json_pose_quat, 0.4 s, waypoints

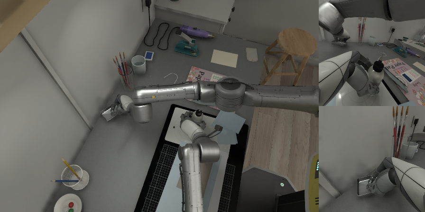R 937 -81 37, 55 31 -78, 50 -87 0, 0, tips 17 39 134, 18 56 134, 7 49 67, -11 46 60. L 556 -168 65, -14 -72 -68, -98 20 0, 46, tips 13 -16 134, 25 -78 136, 7 -79 136, -11 -71 131. Camera 556 290 964, 17 -45 -88, -94 -35 0
{"right": {"position": [0.937, -0.081, 0.037], "rotation": [0.086, -0.910, -0.244, -0.323], "gripper": 0.000, "thumb": [0.017, 0.039, 0.134], "index": [0.018, 0.056, 0.134], "middle": [0.007, 0.049, 0.067], "ring": [-0.011, 0.046, 0.060]}, "left": {"position": [0.556, -0.168, 0.065], "rotation": [0.307, 0.580, -0.711, 0.253], "gripper": 0.046, "thumb": [0.013, -0.016, 0.134], "index": [0.025, -0.078, 0.136], "middle": [0.007, -0.079, 0.136], "ring": [-0.011, -0.071, 0.131]}}

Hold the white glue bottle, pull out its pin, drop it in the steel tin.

{"right": {"position": [0.940, -0.082, 0.024], "rotation": [0.085, -0.911, -0.244, -0.322], "thumb": [0.016, 0.050, 0.131], "index": [0.020, 0.046, 0.131], "middle": [0.007, 0.049, 0.068]}, "left": {"position": [0.563, -0.131, 0.083], "gripper": 0.063, "thumb": [0.012, -0.009, 0.134], "index": [0.025, -0.092, 0.135], "middle": [0.007, -0.090, 0.136], "ring": [-0.011, -0.086, 0.131]}}
